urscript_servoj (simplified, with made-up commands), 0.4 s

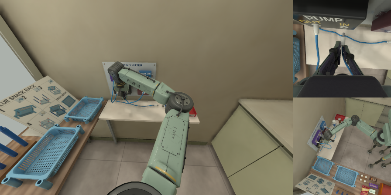R joints 46 95 -79 90 79 -92 58, 847 -33 117, 30 -9 -95, -26 -97 1, 8. Torso joints 526. Base. Head -16 38. Camera 239 -24 564, 76 -22 -62, -28 -96 0
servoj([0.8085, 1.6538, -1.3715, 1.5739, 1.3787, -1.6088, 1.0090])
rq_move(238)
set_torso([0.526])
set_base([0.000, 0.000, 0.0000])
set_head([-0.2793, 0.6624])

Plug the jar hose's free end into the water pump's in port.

servoj([0.7845, 1.6530, -1.3724, 1.5131, 1.3699, -1.6009, 0.9715])
rq_move(255)
set_base([0.000, 0.000, 0.0004])
